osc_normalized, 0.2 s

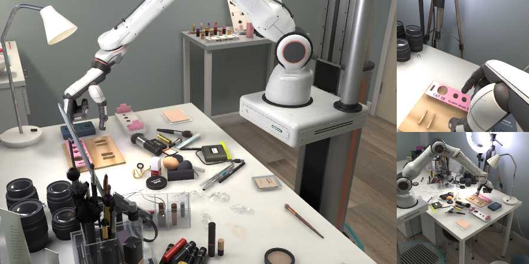R 684 -246 831, 2 32 -95, 100 -10 -1, 44, tips 21 22 177, 21 111 178, 9 62 105, -14 57 94, -30 55 84. Base. Camera 982 1023 1423, -44 -78 -44, -87 49 0

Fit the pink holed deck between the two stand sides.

[0.196, 0.048, -0.106, -0.114, 0.005, 0.001, 0.35, 0.000, 0.000, 0.000, 0.000, 0.000, 0.000, 0.000, 0.000, 0.000, 0.000, 0.000, 0.000, 0.000, 0.000, 0.000, 0.000, 0.000, 0.000]
